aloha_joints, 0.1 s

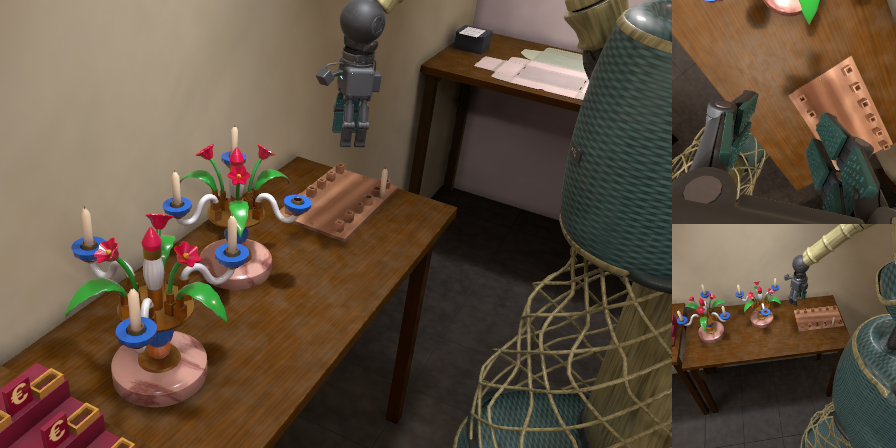R joints 147 13 27 116 -36 -42 33, 649 -77 276, 2 3 -100, 21 -98 -2, 63. Torso joints 664. Base. Camera 726 1262 885, -4 -85 -53, -100 0 8
[2.564, 0.220, 0.470, 2.016, -0.627, -0.735, 0.572, 0.56, 0.664, 0.000, 0.000, 0.000]

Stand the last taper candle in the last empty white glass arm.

[2.592, 0.307, 0.426, 2.094, -0.705, -0.735, 0.431, 0.56, 0.664, 0.000, 0.000, 0.000]
